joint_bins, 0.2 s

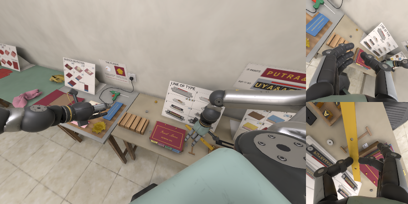R joints 65 93 -92 131 -69 -16 25, 287 -417 121, 0 0 -100, -19 98 0, 10, tips 0 -18 129, 23 58 151, 0 11 128, -23 69 151. L joints 95 55 -95 128 -36 -10 -126, 525 23 361, 41 -68 -60, -41 -73 55, 16, tips 0 18 144, 23 -16 147, 0 -16 147, -23 -16 146. Torso joints 827. Base. Head -26 46. Camera 126 -36 755, 62 -30 -72, -44 -90 0

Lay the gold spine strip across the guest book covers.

131 102 135 120 116 128 120 0 128 128 128 128 128 128 128 128 128 128 128 128 128 128 128 128 128 128 128 33 128 128 128 128 128 128 128 128 128 128 128 128 128 128 128 128 128 128
